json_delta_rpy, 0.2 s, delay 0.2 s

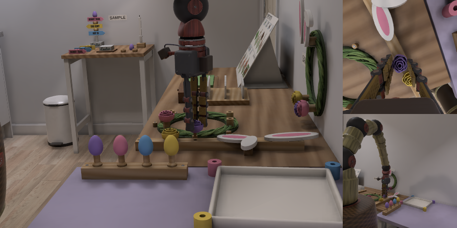R 648 143 874, 0 0 -100, -48 -88 0, 33. Base. Camera 639 -946 1196, -4 96 -27, 100 3 -4

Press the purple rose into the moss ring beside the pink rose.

{"arm": {"position": {"x": -17.3, "y": 42.0, "z": 5.1}, "grip": 0.22}}
